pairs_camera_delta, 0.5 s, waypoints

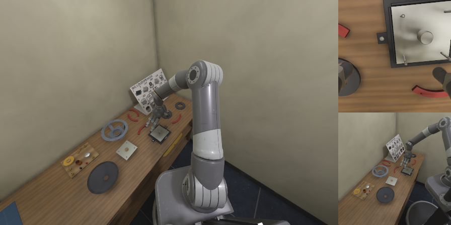R -73 69 965, -1 67 74, -71 52 -47, 124, tips 0 -77 176, 30 121 160, 0 71 178, -30 121 160. Base. Camera 864, 0 -66 -75

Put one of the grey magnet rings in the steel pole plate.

position x=+11 y=-62 z=+94 rotation rx=+0.7 ry=+8.7 rz=+9.3 grip=-35 thumb thumb_x=+0 thumb_y=+14 thumb_z=-1 index index_x=+0 index_y=+3 index_z=-3 middle middle_x=+0 middle_y=-23 middle_z=-1 ring ring_x=+0 ring_y=+3 ring_z=-3 | base forward=+0 left=+0 turn_left=+0.0
